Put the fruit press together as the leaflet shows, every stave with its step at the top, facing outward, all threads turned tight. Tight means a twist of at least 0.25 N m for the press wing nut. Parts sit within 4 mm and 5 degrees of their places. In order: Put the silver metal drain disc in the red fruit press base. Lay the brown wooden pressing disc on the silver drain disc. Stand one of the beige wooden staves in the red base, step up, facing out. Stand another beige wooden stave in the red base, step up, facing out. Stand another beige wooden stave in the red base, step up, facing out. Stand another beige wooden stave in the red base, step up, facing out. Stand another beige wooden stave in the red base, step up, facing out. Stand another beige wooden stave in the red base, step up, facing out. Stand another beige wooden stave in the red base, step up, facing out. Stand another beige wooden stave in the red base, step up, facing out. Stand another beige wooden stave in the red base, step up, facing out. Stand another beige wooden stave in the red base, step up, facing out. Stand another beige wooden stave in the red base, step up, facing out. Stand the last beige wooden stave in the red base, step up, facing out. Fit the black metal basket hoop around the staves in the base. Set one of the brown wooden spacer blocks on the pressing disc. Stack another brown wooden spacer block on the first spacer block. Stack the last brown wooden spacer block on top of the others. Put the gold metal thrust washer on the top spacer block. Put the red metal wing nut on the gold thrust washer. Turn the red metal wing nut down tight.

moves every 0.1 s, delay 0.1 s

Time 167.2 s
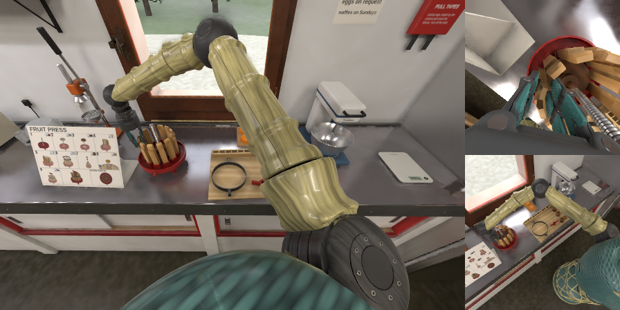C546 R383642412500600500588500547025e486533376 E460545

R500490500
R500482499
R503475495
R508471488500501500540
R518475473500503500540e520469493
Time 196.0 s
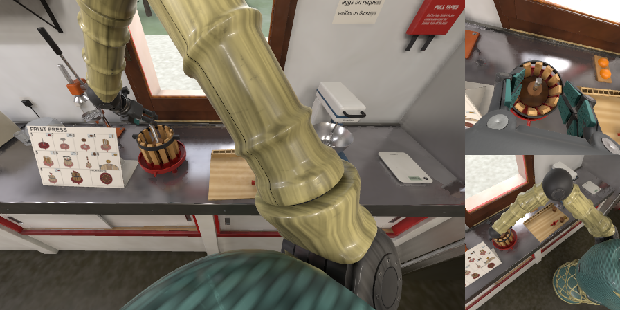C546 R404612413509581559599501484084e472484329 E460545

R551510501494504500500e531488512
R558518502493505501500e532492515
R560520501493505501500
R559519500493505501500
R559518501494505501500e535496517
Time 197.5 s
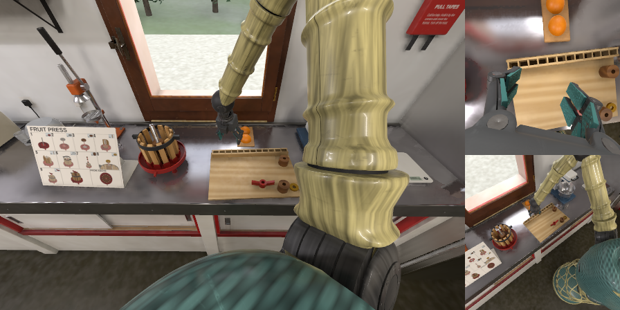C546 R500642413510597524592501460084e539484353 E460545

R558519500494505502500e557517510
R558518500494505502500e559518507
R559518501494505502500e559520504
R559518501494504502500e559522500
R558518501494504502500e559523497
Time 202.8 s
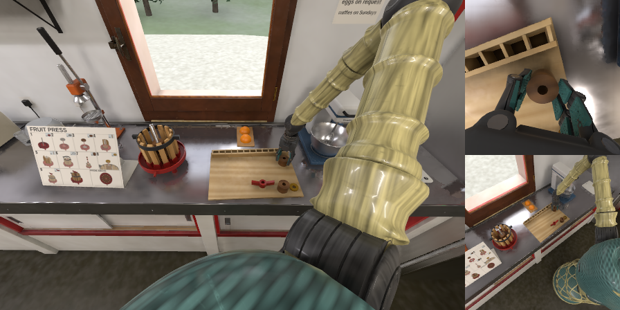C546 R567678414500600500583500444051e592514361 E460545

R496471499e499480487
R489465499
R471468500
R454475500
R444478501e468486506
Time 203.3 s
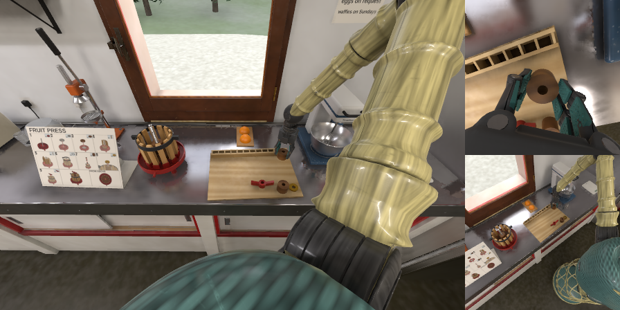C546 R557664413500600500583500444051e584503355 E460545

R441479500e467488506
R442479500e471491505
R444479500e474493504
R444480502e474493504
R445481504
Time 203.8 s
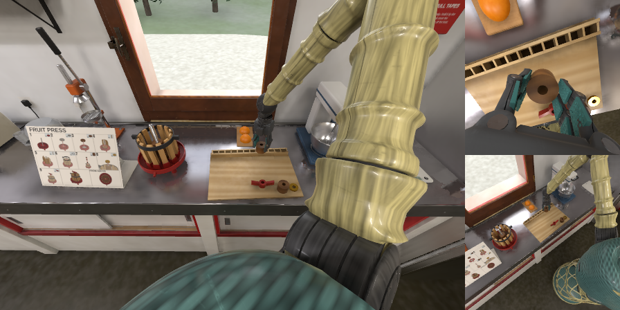C546 R527652415501600500583499444051e566495359 E460545

R445482504500500501500
R445481502e469493501
R443479501e466493500
R442478500e467494500
R442479500e468496500
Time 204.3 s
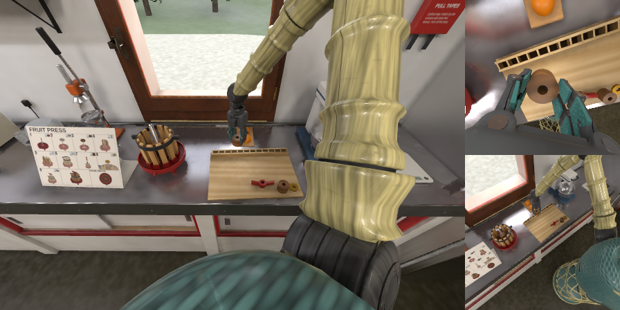C546 R496641417500600500583499445051e547491359 E460545

R444480502e469497500
R445481502e479504505
R444480502e483506506
R443479502
R442479501
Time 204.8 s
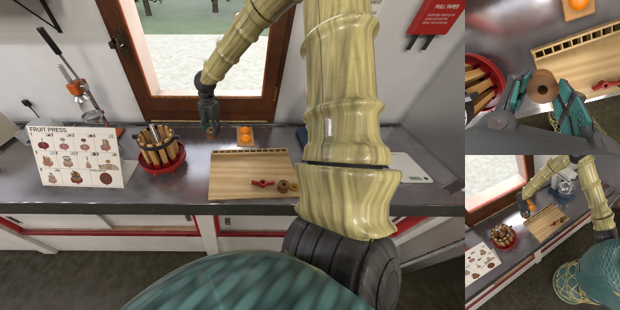C546 R464630418500600500583500444051e532492361 E460545

R443480501e476509506
R444481501e476510506
R444480502e469507503
R443480501e473512506
R442480500e473515506
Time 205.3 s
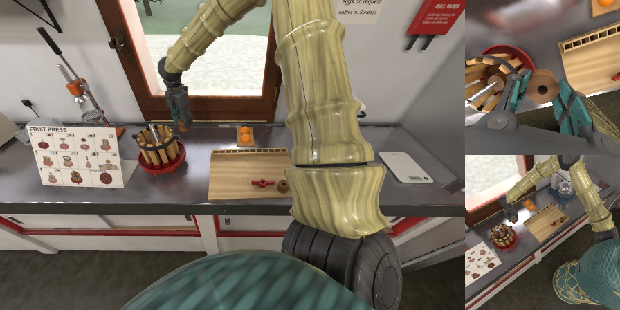C546 R433619419500600499583499445051e516497364 E460545

R444480501e465511501
R445480501e467513502
R449483500e472518505
R464493501e478515503
R478502501e484510501
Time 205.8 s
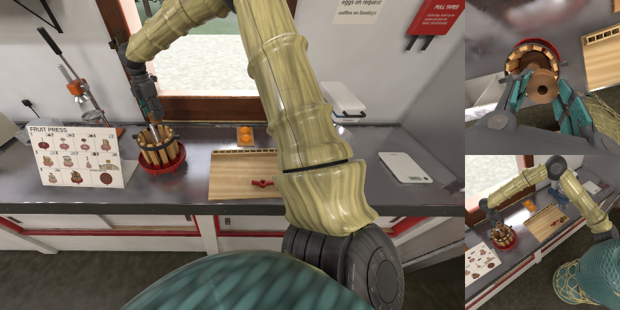C546 R404608420500600499583499445051e499505366 E460545

R490508500e492507502
R498510500
R500508499
R500505499
R500502500501500500500
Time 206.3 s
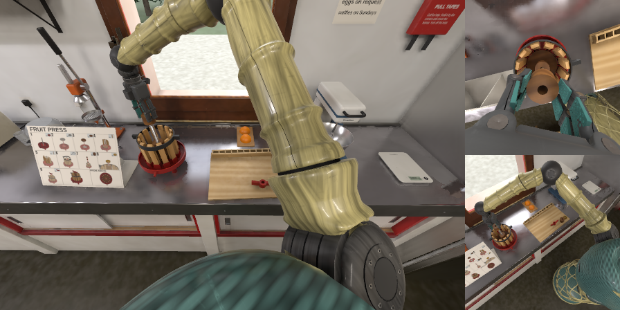C546 R400613421500600499583500444051e497508367 E460545

hold
hold
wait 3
R500500499
hold
hold
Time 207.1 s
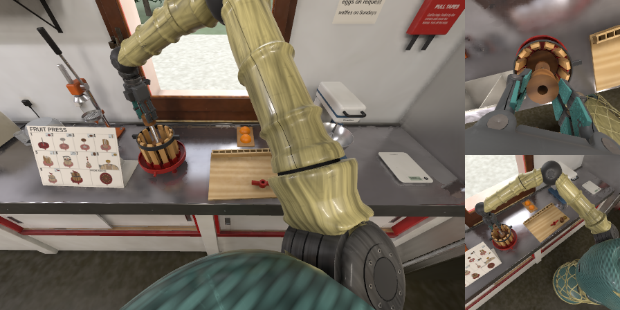C546 R400613421500600500583500444051e497508367 E460545

hold
R501503500
R501505499
R500507499
R500507499
R500507499
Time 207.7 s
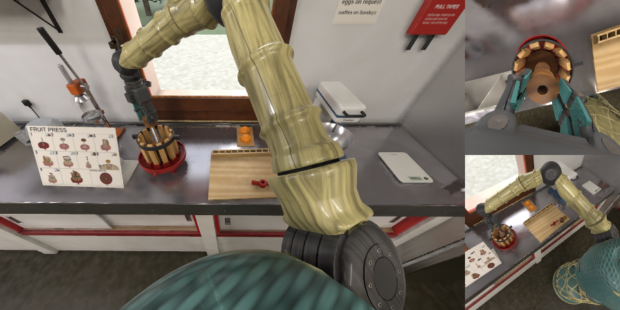C546 R400616421500600500583500444051e496509368 E460545

R500505500
hold
R500500500
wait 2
R500508499
R500519499
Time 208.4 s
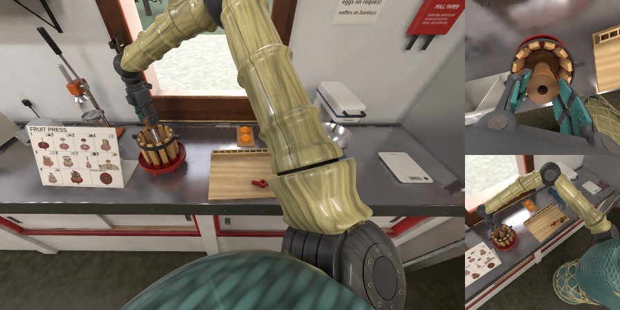C546 R400618421500600500583500444051e496511369 E460545

R499531499e492513505
R499539499e489516506
R500539499e490517507
R500534499e492516506
R500524499e494512504
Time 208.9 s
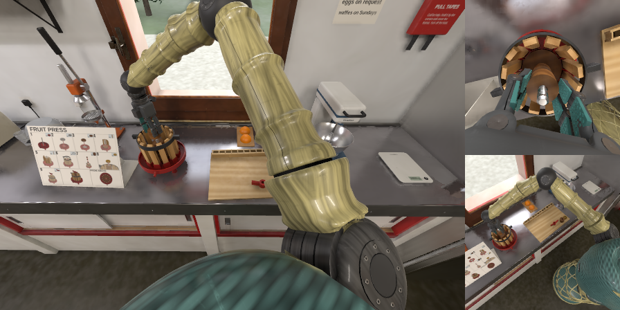C546 R400637420500600500583500444051e491519372 E460545

R500515500e496508503
R500506500
hold
hold
R500502499499500500517
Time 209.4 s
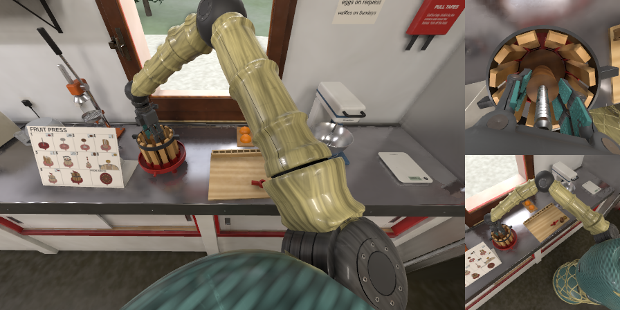C546 R400642421500600500583500444051e490521373 E460545

hold
R500502499500500500500
R500500500
R500498500
R500491500
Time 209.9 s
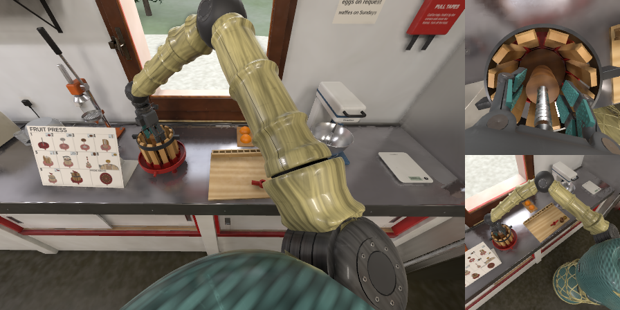C546 R400643421500600500583500444068e490522373 E460545

R500482500
R500469499
R501460499e508479491
R504460498
R509464496500502500516
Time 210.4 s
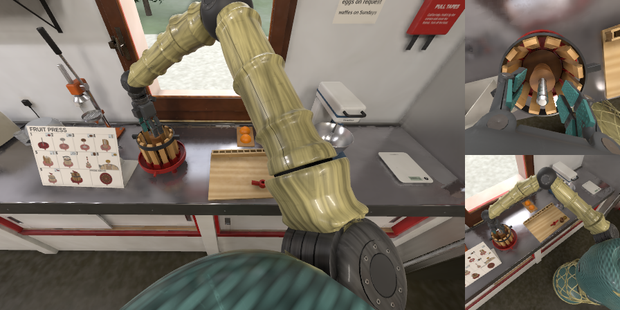C546 R401628420500600500583500445068e495513369 E460545

R521472493500504500500
R534480490500505500500
R547487486500507500500e537473491
R555492484499509499500e542472489
R557496482499509499500e544475490
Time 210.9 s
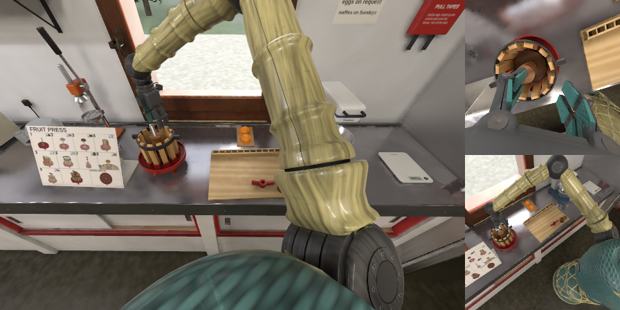C546 R418616415499600501577501437068e514498364 E460545

R558499483500509499500e545478489
R558502483500509499500e543481488
R557505483499509499500e540484487
R555509483499509500500e537486488
R555514483499509499500e535489489
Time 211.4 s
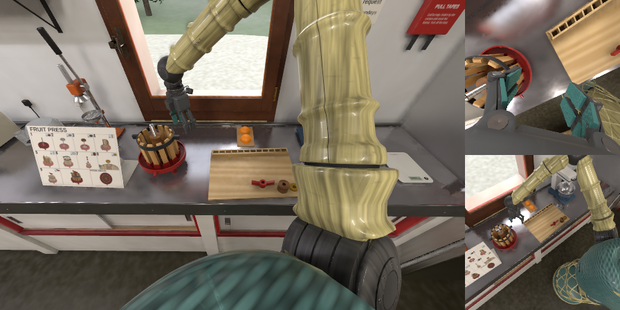C546 R450617405499600501565501424084e537488357 E460545

R555518483499509499500e531492490
R554522483500509499500e528494491
R553523484500508499500e525494491
R553523484500508499500e522495491
R553523483500508499500e520495491
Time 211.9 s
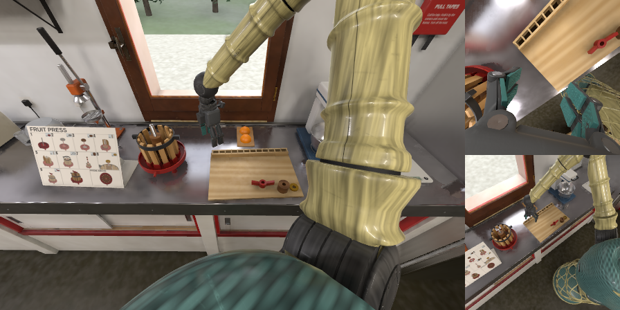C546 R479629396499600500552501415084e553484352 E460545

R553523483500509499500e518496491
R553523483499509499500e516497492
R553523484499508499500e514497493
R553523484500508499500e511497494
R552523483500508499500e508498495
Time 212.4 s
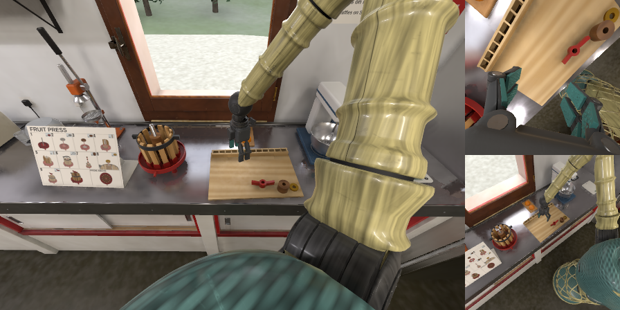C546 R509642386499600500537500407084e563483348 E460545

R552523483500508499500e505499497
R553522484500509499500e503500499
R553522484500509499500e502501501
R552523484500508499500e500504505
R551523484500508499500e499506507
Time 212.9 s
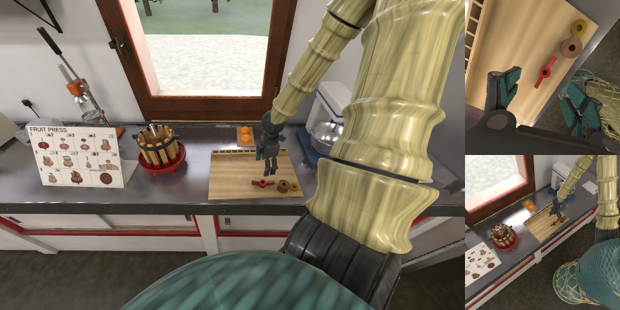C546 R538655377499600500522500402084e567484348 E460545

R547521485500508499500e498508510
R535519489500506499500e492509514
R521518493e484511517
R509516497500501499500e479511517
R502512499e478509516
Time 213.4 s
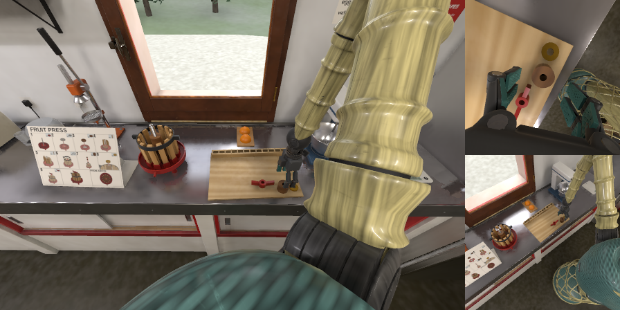C546 R557667370500600500511500401084e564490355 E460545

R500507500e483506511
R500504500e490504507
R500502500e495502503
Re497501501
R499500500
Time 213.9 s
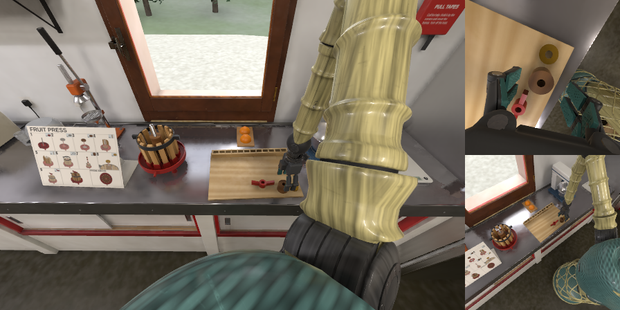C546 R558670371500600500511500401084e559492358 E460545

hold
hold
R499504499500500500488
R498510500
R498514501
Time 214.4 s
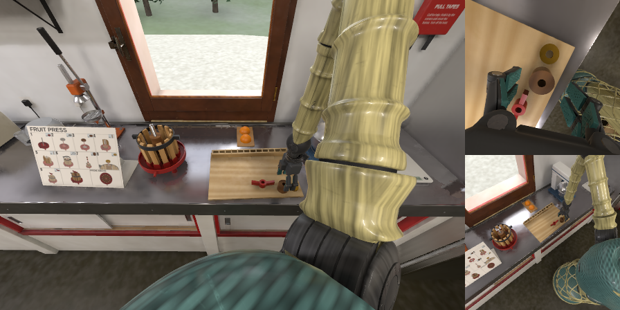C546 R557672371500600500511500401074e556495361 E460545

R499515500e475515517
R500513499e476514515
R499510499e484512511
R499506499e491507506
Re496502502
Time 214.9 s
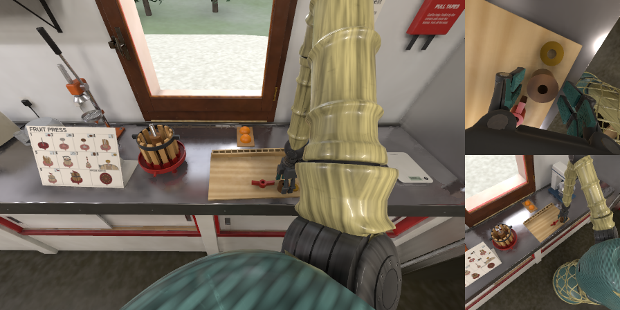C546 R557679371500600499511499401072e547501367 E460545

hold
hold
R500499500501500500460
R500499500500500500460
R500500499500500500460
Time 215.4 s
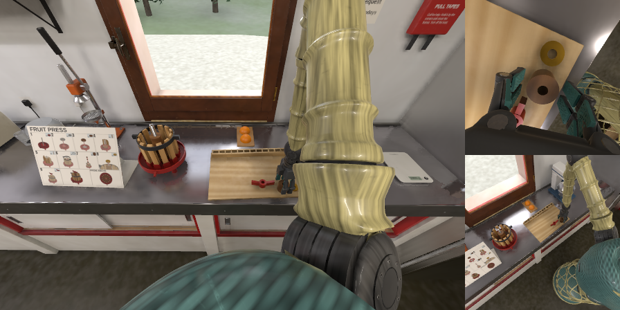C546 R557679371500600500511500401060e546501368 E460545

R500500499500500500460
R500501499500500500490
R500500500500500500490
R500500500500500500490
hold
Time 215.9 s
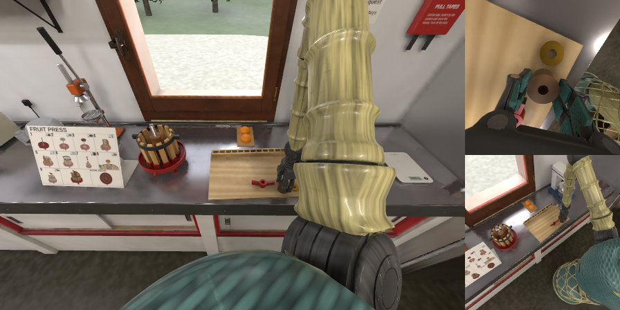C546 R557679371500600500511500401052e546501368 E460545

hold
hold
hold
R500492500
R499482500
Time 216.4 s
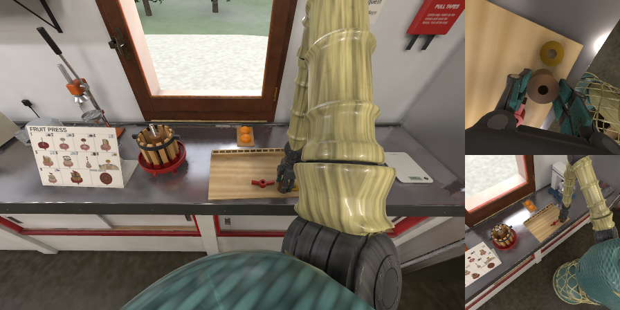C546 R557678371500600500511500401052e548500366 E460545

R496472500
R490467501e540472467
R474470506e522477473
R458476512
R449479516
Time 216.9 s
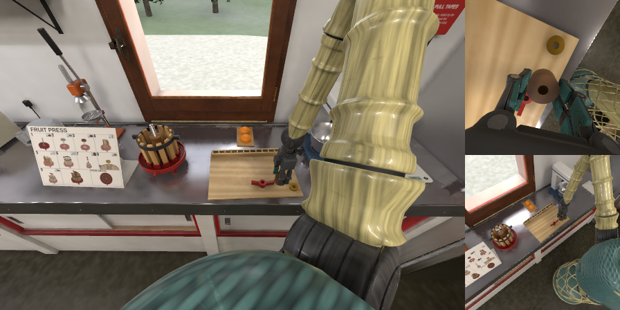C546 R549664374500600500511500401052e561488354 E460545

R446480517
R447480516e490494497
R447480516
R446480516
R445480516
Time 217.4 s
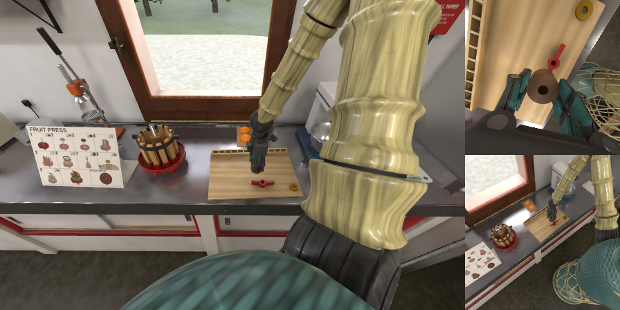C546 R517651384501600500511500401052e555484351 E460545

R446480516e483499502
R447480516
R446480516
R446480516
R447480516e476501504
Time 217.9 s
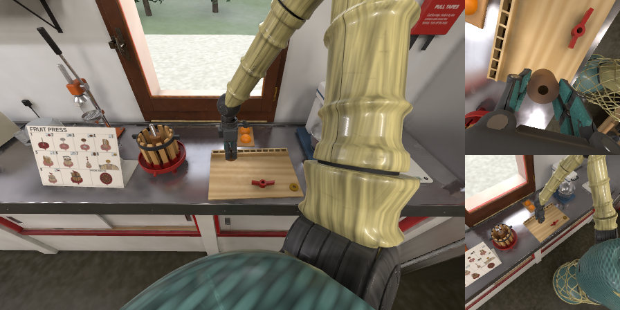C546 R490641392501600499511499401052e547484352 E460545

R447480516
R446480516
R446480516e473505504
R447480517
R446480516501500500500
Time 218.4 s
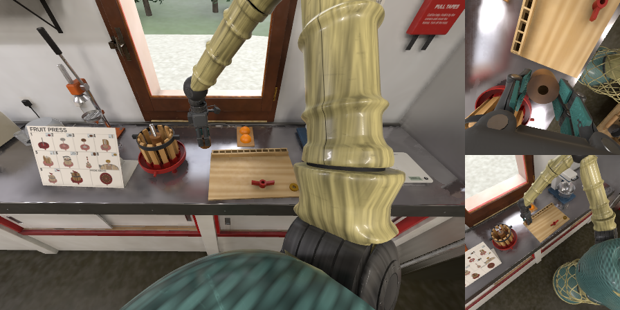C546 R461630401500600499511499401052e532485355 E460545

R445480515e480513512
R446480515
R448480517
R446480516e474516509
R445480515e475520511
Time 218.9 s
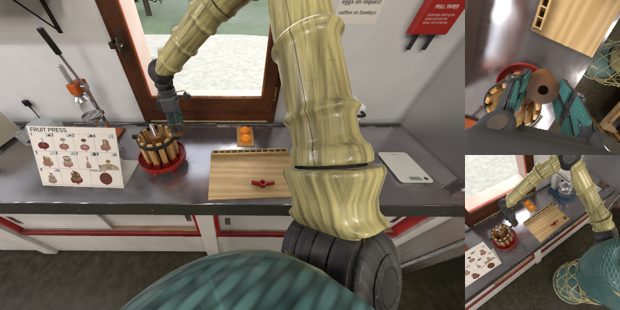C546 R428617412501600499511499401052e515494361 E460545

R447480515e470518507
R448481515e466516504
R452483513e472521509
R465492510e481520509
R480503507
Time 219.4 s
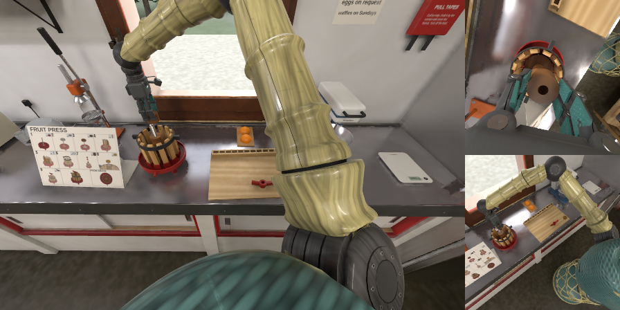C546 R403608420501600499511499401052e500505366 E460545

R492509503
R498510500
R500507499
R500504499
R500502499
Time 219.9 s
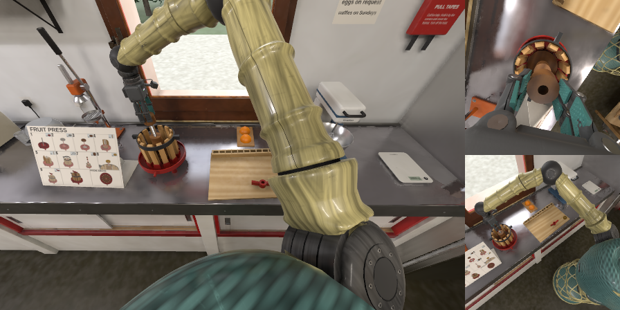C546 R400613421500600500511500401052e497508367 E460545

hold
R500500500
hold
hold
R499503500
R499506501
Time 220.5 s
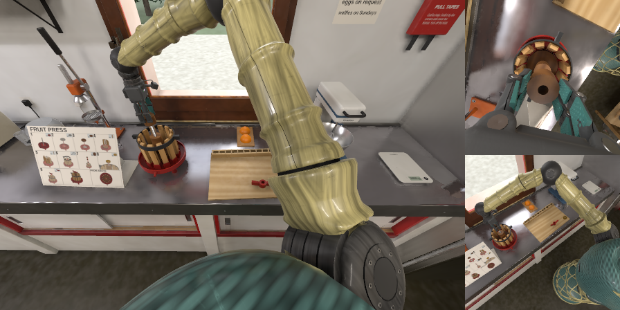C546 R400614421500600500511500401052e497509367 E460545

R499507500
R500507500
R500507499
R500506499
hold
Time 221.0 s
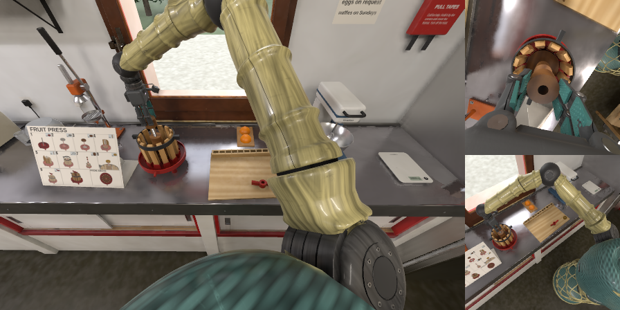C546 R400618421500600500511500401052e496511368 E460545

hold
hold
hold
R500508500
R500518500
R499527499e494510503
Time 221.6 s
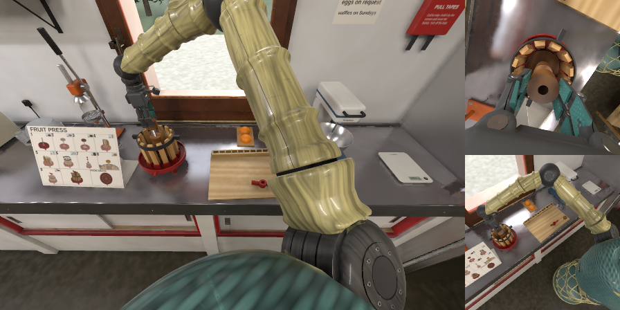C546 R400622421500600500511500401052e495513370 E460545

R499530499e492511503
R500523499
R500515499
R500506499
hold
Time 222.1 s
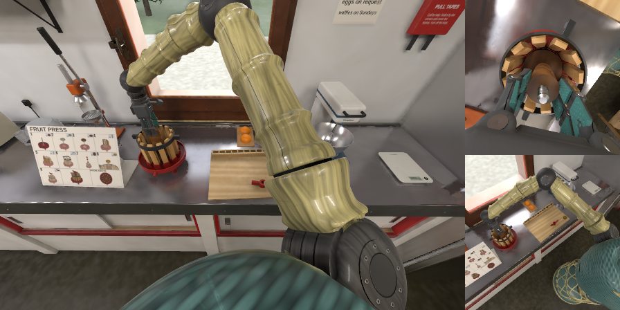C546 R400632421500600500511500401052e492517371 E460545

R500501500
hold
R500502500500500500516
hold
hold
hold
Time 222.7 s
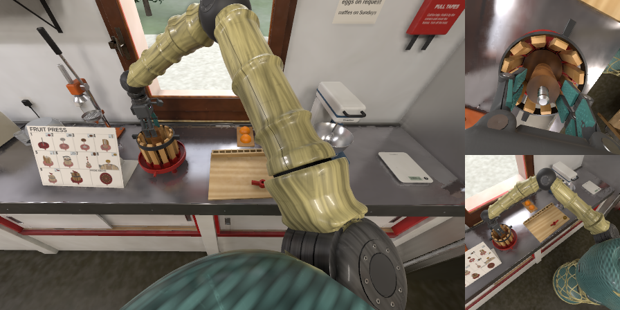C546 R400633421500600500511499401068e492517371 E460545

R500497499
R500491499
R501484499
R505477499
R513476498500500500506
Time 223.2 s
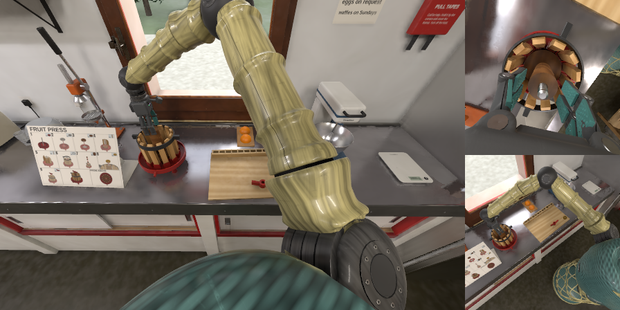C546 R400628421500600500511500401068e494516371 E460545

R530490496e526482498
R547506494e535483500
R555514492e541486502
R556515492e543489503
R556514492e542490502
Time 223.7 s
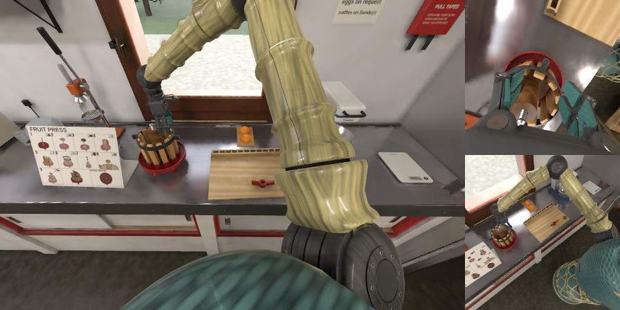C546 R425629417500600500511500401074e514506370 E460545

R556515492e541492500
R556515492e541494499
R556515492e540495499
R556515492e540495498
R555515492e539497497
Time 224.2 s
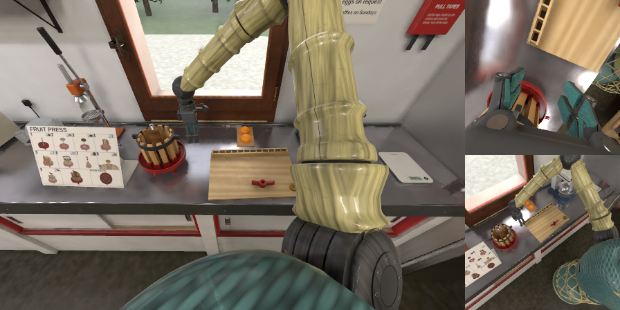C546 R456638412500600500511500401074e537502369 E460545

R555514491e539498496
R555514490e539498495
R556515489e538499493
R555515488e536499492
R554515485e535499491
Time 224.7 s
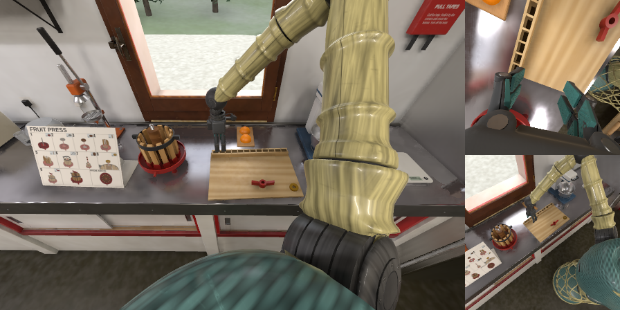C546 R484645407499600500511500401074e555501367 E460545

R553515483e533498489
R552515482e531498488
R552514480e529497487
R552514479e527496486
R552515479e525496486
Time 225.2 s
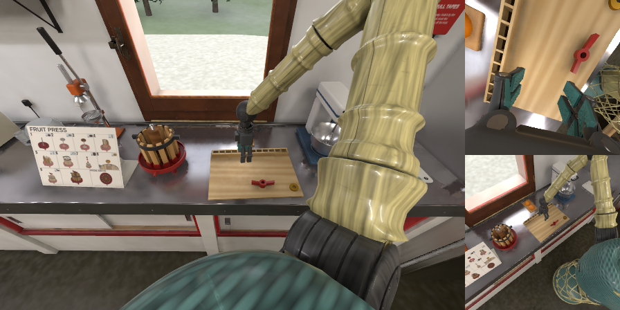C546 R513654397499600500511500401074e575501360 E460545

R552514479e522496486
R552514478e508489487
R552515478e488483491
R552514479e481484494
R552514479e492491496
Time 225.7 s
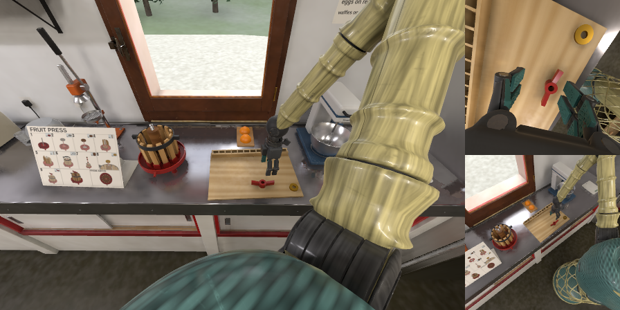C546 R545664384500600500511500401074e581495352 E460545

R552514478e493495499
R551514479e495499501
R546514481e502503502
R532514486e499507507
R519514492e489509514
